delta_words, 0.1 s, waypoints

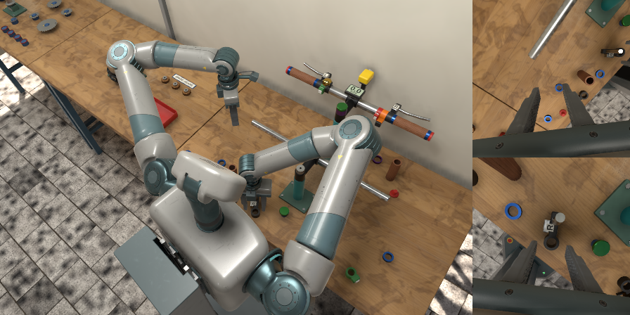R -45 1215 626, 0 100 0, 99 0 -13, 55. L -100 1021 892, 1 100 0, 10 0 -100, 44. Base. Camera 1279, -8 82 57, 100 9 0

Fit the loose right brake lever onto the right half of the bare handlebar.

R down 44 L right 0 B500500500
